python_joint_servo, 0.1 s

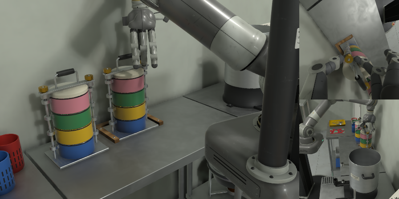R joints -59 52 -82 86 16 109 142, 610 128 255, -6 2 -100, -94 34 6, 30, tips 0 -28 176, 30 107 169, 0 25 178, -30 110 168. Torso joints 674. Camera -450 570 559, 85 -37 -38, -41 -91 -4
arm.servo_j([-1.038, 0.909, -1.434, 1.506, 0.286, 1.899, 2.481])
arm.gripper.move(0.030)
arm.move_thumb(0.000, -0.028, 0.176)
arm.move_index(0.030, 0.107, 0.169)
arm.move_middle(0.000, 0.025, 0.178)
arm.move_ring(-0.030, 0.110, 0.168)
torso.move(0.674)

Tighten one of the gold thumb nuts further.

arm.servo_j([-1.036, 0.886, -1.408, 1.508, 0.268, 1.872, 2.408])
arm.move_thumb(0.000, -0.027, 0.176)
arm.move_index(0.030, 0.119, 0.161)
arm.move_ring(-0.030, 0.122, 0.159)
